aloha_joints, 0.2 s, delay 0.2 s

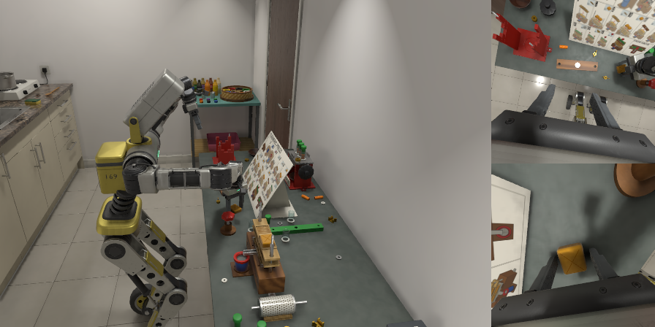R joints 94 13 -110 89 -86 71 -44, 435 -14 17, 0 0 -100, -88 -48 0, 62. L joints 123 70 -69 127 -63 113 -116, 295 270 333, 30 0 -95, 0 -100 0, 66. Torso joints 353. Base. Camera 243 -1391 911, 15 89 -43, 99 -16 2
[2.143, 1.230, -1.213, 2.225, -1.094, 1.980, -2.028, 0.60, 1.633, 0.232, -1.917, 1.555, -1.499, 1.240, -0.774, 0.56, 0.353, 0.000, 0.000, 0.000]

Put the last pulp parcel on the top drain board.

[2.143, 1.230, -1.213, 2.225, -1.094, 1.980, -2.028, 0.60, 1.634, 0.232, -1.917, 1.555, -1.499, 1.240, -0.774, 0.51, 0.353, 0.000, 0.000, 0.000]
